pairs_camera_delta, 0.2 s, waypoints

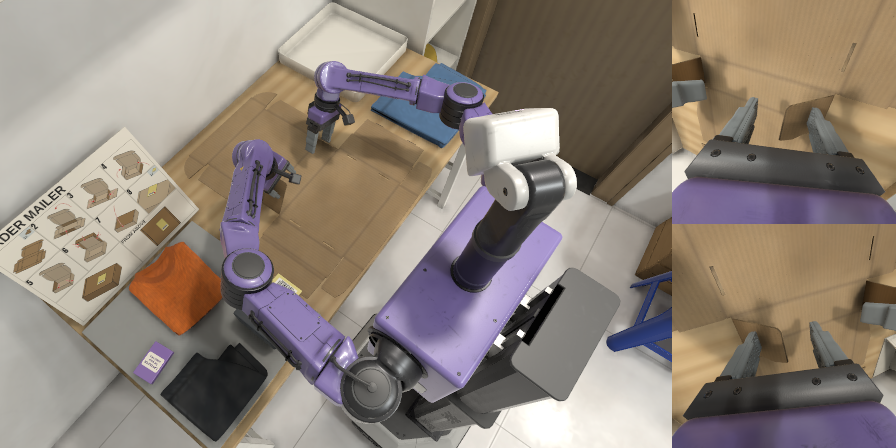R -51 -239 1279, -19 67 72, -56 52 -64, 69. L -149 -117 1219, 22 19 96, -55 84 -4, 70. Base. Camera 1867, -1 -46 -89

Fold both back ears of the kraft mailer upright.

R: position x=-14 y=+32 z=+18 rotation rx=-0.1 ry=-0.1 rz=+0.1 | L: position x=+14 y=-3 z=+34 rotation rx=+0.5 ry=-0.2 rz=+0.0 | base forward=+0 left=+0 turn_left=+0.0
